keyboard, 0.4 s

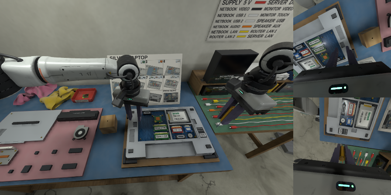R 315 372 247, 0 100 0, -6 0 100, 17. L -54 420 288, 1 100 1, -98 0 19, 32. Base. Head 0 45. Camera 1336, 0 71 71, 100 0 0

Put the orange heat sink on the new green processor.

R> x17 L> a102 s32 e13
